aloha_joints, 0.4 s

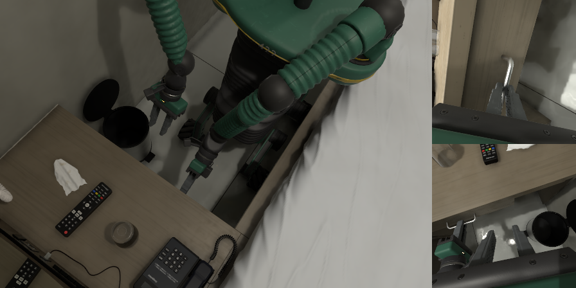R joints 23 60 31 121 50 -32 123, 493 -168 225, 38 -4 -93, -9 -100 0, 36. L joints -19 107 16 67 27 -53 70, 580 0 39, 80 1 -61, -61 -1 -80, 10. Torso joints 482. Base. Camera 832 142 1192, -38 -12 -92, -56 82 13
[-0.334, 1.861, 0.285, 1.174, 0.469, -0.933, 1.215, 0.09, 0.393, 1.044, 0.539, 2.120, 0.874, -0.561, 2.150, 0.32, 0.482, 0.000, 0.000, 0.000]

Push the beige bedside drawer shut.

[-0.333, 1.868, 0.282, 1.139, 0.469, -0.913, 1.206, 0.00, 0.393, 1.044, 0.539, 2.121, 0.874, -0.563, 2.151, 0.32, 0.482, 0.000, 0.000, 0.000]
